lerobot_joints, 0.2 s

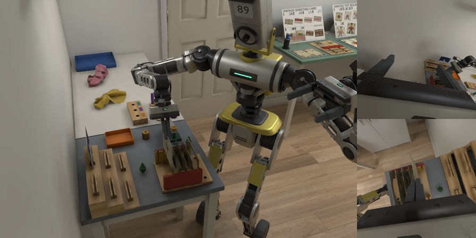R joints 56 58 -50 126 -105 78 10, 421 -158 215, 33 38 -87, 76 -65 1, 1. L joints 38 53 25 121 -86 86 1, 407 299 499, 76 -61 -23, -62 -78 1, 110. Torso joints 424. Base. Camera 1175 406 919, -69 -47 -55, -56 83 0
{"right_j1.pos": 55.5, "right_j2.pos": 57.8, "right_j3.pos": -50.3, "right_j4.pos": 125.7, "right_j5.pos": -105.1, "right_j6.pos": 78.3, "right_j7.pos": 10.4, "right_grip.pos": 1, "left_j1.pos": 38.3, "left_j2.pos": 53.0, "left_j3.pos": 25.2, "left_j4.pos": 121.3, "left_j5.pos": -86.4, "left_j6.pos": 85.8, "left_j7.pos": 1.0, "left_grip.pos": 100, "t1.pos": 423.9, "forward.pos": 0.0, "left.pos": 0.0, "turn_left.pos": 0.0}

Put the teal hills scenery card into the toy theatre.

{"right_j1.pos": 54.5, "right_j2.pos": 57.9, "right_j3.pos": -50.7, "right_j4.pos": 125.9, "right_j5.pos": -106.0, "right_j6.pos": 77.4, "right_j7.pos": 10.3, "right_grip.pos": 0, "left_j1.pos": 38.3, "left_j2.pos": 53.0, "left_j3.pos": 25.2, "left_j4.pos": 121.3, "left_j5.pos": -86.4, "left_j6.pos": 85.8, "left_j7.pos": 1.0, "left_grip.pos": 100, "t1.pos": 423.9, "forward.pos": 0.0, "left.pos": 0.0, "turn_left.pos": 0.0}
